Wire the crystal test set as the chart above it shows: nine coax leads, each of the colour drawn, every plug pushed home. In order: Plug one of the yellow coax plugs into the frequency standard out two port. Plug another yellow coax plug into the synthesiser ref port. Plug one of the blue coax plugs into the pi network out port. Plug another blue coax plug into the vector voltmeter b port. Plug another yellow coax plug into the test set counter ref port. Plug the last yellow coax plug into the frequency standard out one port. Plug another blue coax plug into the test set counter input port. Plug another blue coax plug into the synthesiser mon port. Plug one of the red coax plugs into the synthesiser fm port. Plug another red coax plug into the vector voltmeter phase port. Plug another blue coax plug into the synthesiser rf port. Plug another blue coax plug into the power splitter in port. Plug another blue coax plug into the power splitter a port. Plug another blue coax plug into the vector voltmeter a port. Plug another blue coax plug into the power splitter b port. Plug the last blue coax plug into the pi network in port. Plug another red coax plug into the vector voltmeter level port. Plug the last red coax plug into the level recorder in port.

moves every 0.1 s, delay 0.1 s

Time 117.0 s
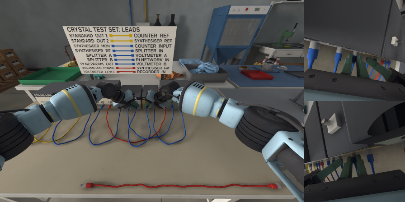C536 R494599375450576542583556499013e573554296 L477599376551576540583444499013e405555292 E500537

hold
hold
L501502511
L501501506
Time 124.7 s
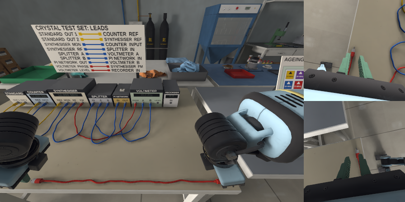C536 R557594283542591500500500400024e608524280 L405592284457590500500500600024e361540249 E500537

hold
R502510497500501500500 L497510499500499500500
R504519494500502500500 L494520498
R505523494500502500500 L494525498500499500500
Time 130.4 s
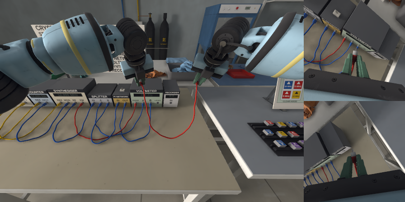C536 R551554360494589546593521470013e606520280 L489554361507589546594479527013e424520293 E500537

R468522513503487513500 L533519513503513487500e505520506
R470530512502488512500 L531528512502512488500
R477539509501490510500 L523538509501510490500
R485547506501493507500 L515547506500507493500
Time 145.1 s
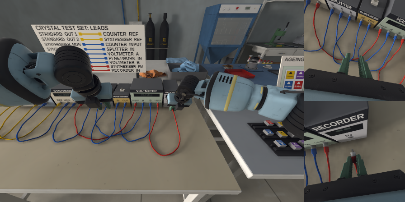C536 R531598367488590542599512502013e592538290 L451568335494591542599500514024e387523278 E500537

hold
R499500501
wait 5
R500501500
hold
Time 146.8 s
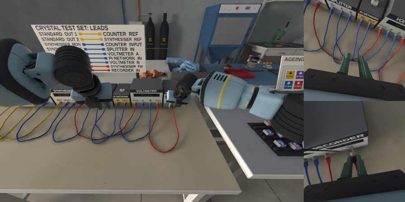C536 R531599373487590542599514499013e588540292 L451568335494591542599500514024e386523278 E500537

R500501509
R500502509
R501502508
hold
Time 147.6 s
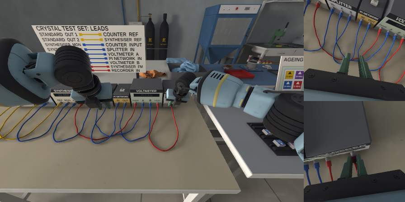C536 R531599377487590541599514499013e584541294 L451568336494591542599500514024e386523278 E500537

hold
R501503511503500500500
hold
hold
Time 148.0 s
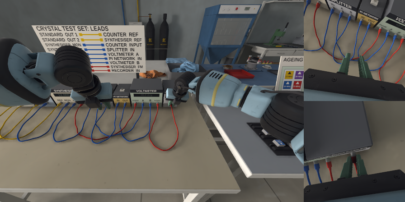C536 R531599377488591540599514499013e583542294 L451568336494591542599500514024e386524279 E500537

R501502506
R500500502503500500511
R500500501
hold
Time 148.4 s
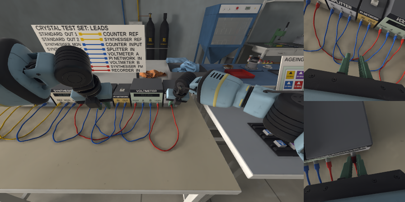C536 R531599376488590541599514499013e584541293 L451568335494591542599500514024e386523278 E500537

hold
R500499501
hold
R500499499
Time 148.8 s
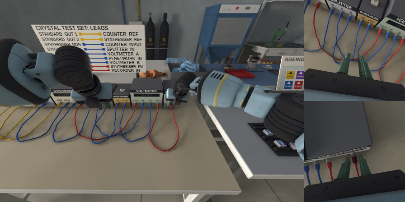C536 R531598376488590542599514499024e585541293 L451568335494591542599500514024e386523278 E500537

R501492496
R503484492
R508478486500501499500
R512476480500501498500
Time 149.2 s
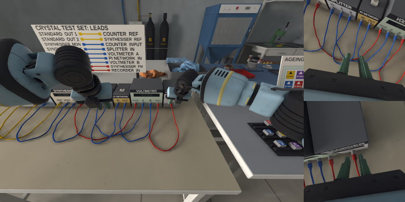C536 R532594374488590543599514499024e587539292 L451568335494591542599500514024e386523278 E500537

R519476473500502497500
R524477468499503496500
R527478465499504495500
R528479465500504496500
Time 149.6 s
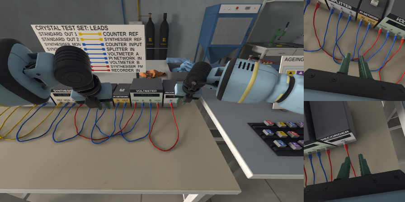C536 R540583361494590543599509495024e598532287 L451568335494591542599500514024e386523278 E500537

R528479465499504496500e529484479
R528479465499505496500e526482478
R527479466499505497500
R525480467499504497500
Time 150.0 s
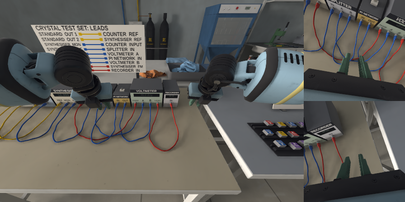C536 R552574345502590543599503488024e611524277 L451568336494591542599500514024e386523278 E500537

R521484474499503498500
R515489482499503498500
R507495491
hold
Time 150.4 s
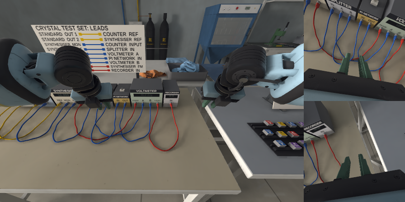C536 R560568335507590542599500484024e619522269 L451568336494591542599500514024e386523278 E500537

R500500500
hold
hold
hold
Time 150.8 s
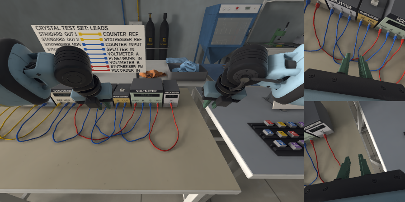C536 R560568335507590542599500484024e620521269 L451568336494591542599500514024e386523278 E500537

hold
hold
hold
hold
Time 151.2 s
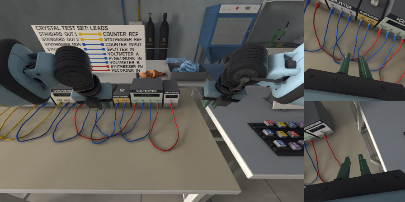C536 R560568335507590542599500484024e620521269 L451568335494591542599500514024e386523278 E500537

done
